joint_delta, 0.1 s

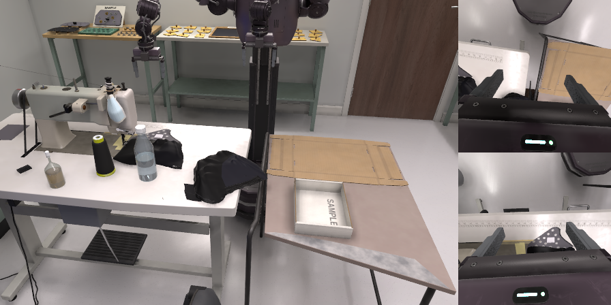R joints 9 120 -30 110 -61 21 105, 334 -520 980, 0 0 -100, 0 100 0, 110. L joints 150 -2 -129 114 -29 42 -153, 375 -33 1059, 0 0 -100, 0 100 0, 110. Torso joints 742. Base. Camera 1808 -26 1528, -84 -8 -54, -9 100 0

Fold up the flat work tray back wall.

R503502501506499498505500 L502505498505501498499500 B499517492
